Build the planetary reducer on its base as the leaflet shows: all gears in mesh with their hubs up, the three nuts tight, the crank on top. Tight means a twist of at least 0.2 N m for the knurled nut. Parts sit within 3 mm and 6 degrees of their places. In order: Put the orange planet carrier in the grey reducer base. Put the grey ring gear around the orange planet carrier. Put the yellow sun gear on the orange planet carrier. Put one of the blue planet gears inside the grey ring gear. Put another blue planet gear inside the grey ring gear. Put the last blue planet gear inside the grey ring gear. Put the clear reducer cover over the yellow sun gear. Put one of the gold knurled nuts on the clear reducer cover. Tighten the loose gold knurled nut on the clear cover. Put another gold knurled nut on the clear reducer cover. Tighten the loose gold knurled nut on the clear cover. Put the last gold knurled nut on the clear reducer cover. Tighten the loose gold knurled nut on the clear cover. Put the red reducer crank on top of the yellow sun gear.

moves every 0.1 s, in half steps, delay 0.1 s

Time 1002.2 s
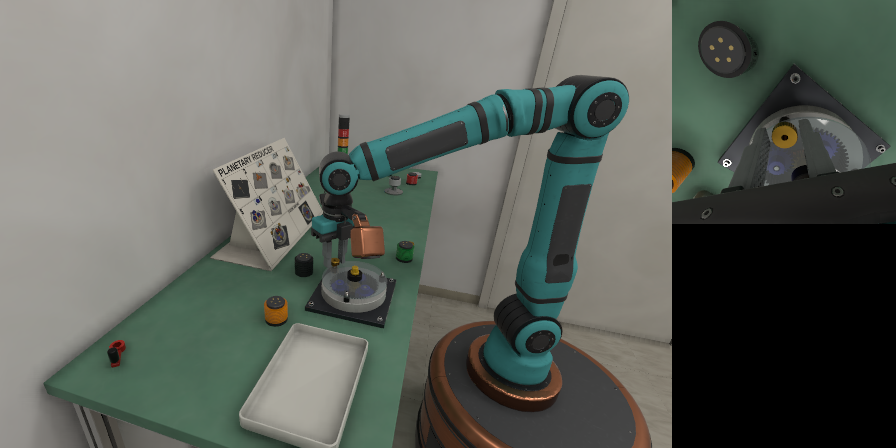C525 R504617446500600500576500565032

R501498501500390500500
R503498500501434499500
hold
hold
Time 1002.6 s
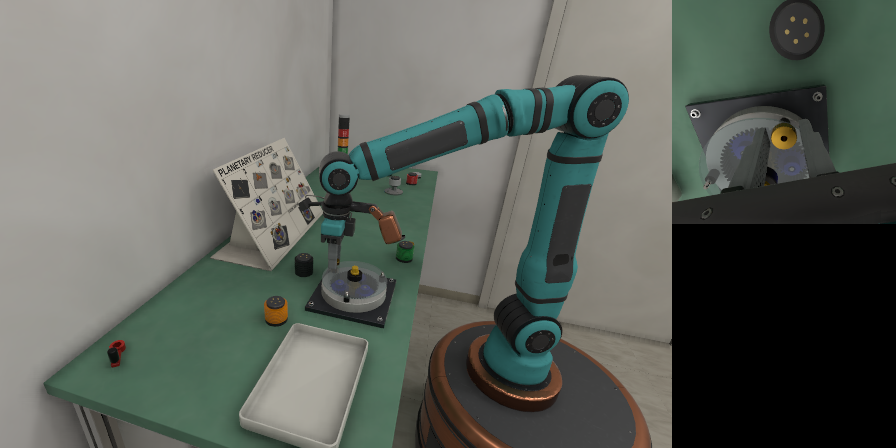C525 R504617446500600499518501598032

hold
R501496501
R501496501500502500468
hold
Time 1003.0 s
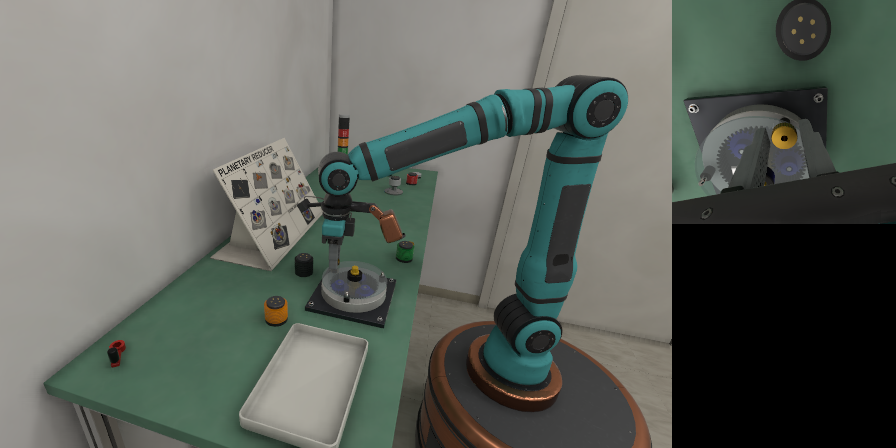C525 R504617446500600500515500599032

hold
hold
R501498501499524501500
R501498501500568500500
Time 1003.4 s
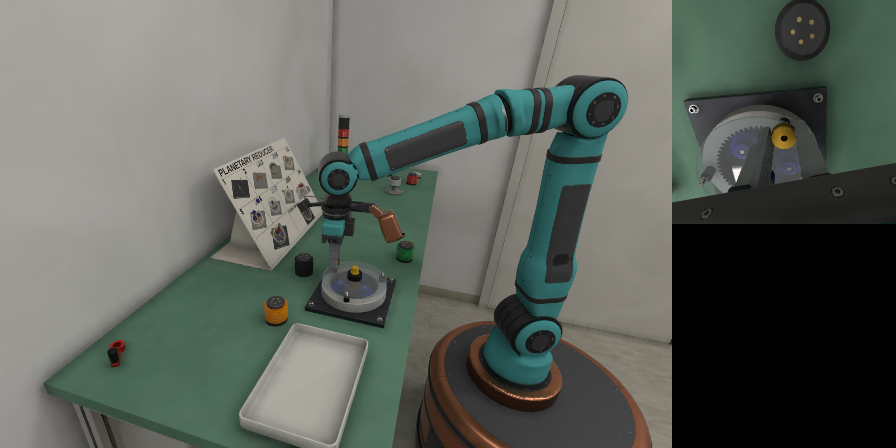C525 R504617446500600500517500599024

R503498500500608500500
R503498500500628500500
R503498500500634500500
R503498500500636500500
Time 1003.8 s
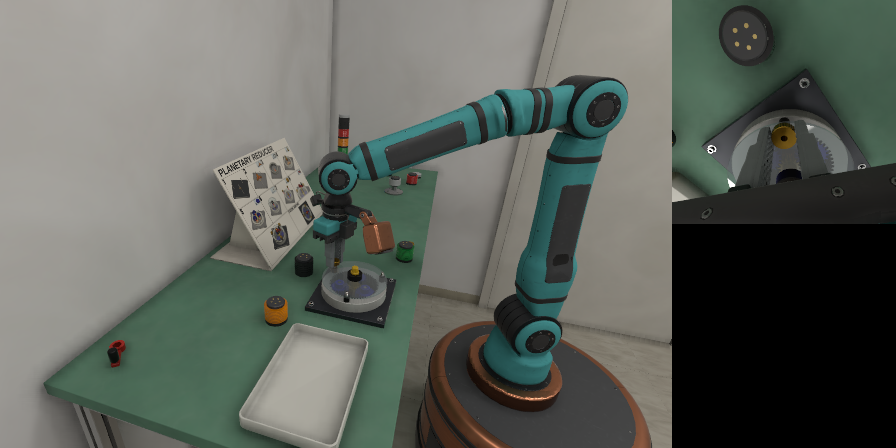C525 R504617446500600500572500569024

R501498499500636500500
R501498499500634500500
R500498500500634500500
R500498500500634500500
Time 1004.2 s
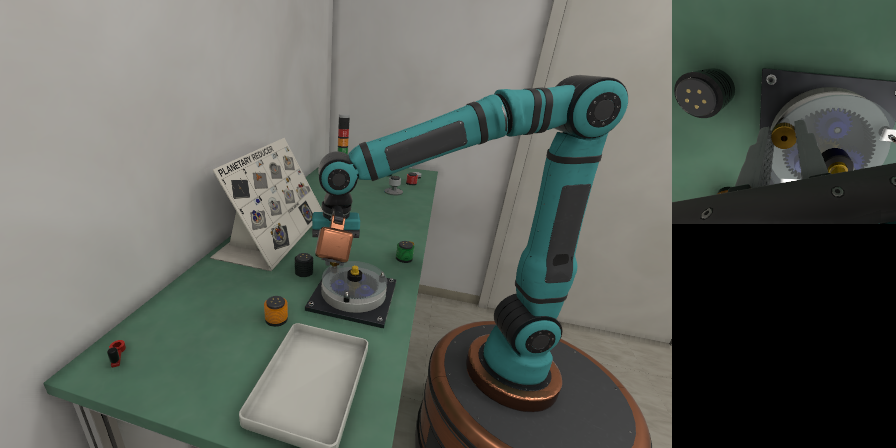C525 R504617447500600500600500493024

R500498500501636501500
R500498500501636501500
R500498500501636501500
R500498500501634501500
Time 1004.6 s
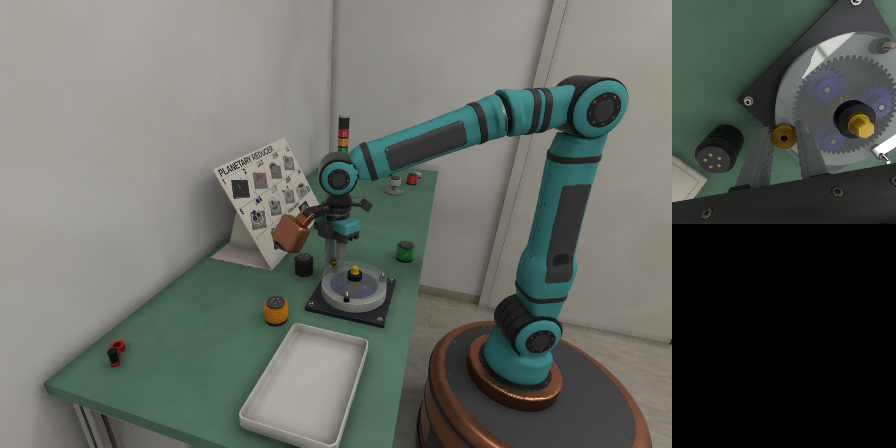C525 R504617446501600500569499428024

R500496500501634501500
R500496500501634501500
R499496501501636501500
R499496501501636501500
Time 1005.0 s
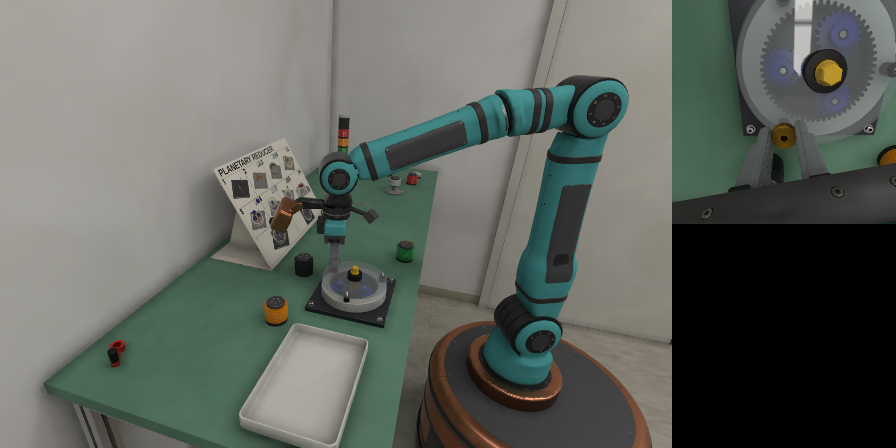C525 R504617446500600499482499402024

R499496501503636500500
R499496501503634500500
R499496501503634500500
R499496501501634499500
